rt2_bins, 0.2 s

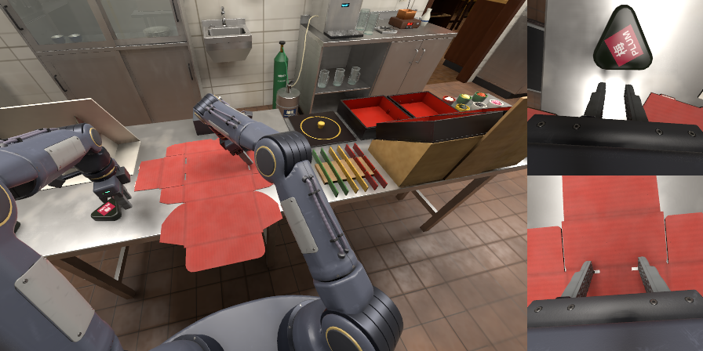R 622 -95 23, -1 -46 -89, -100 2 0, 64. L 496 292 35, 0 0 -100, 97 22 0, 26. Base. Camera 50 -18 549, 65 -16 -74, -23 -97 0

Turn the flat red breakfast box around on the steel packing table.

0 128 128 121 128 128 128 107 127 131 119 128 128 126 195 128 128 128
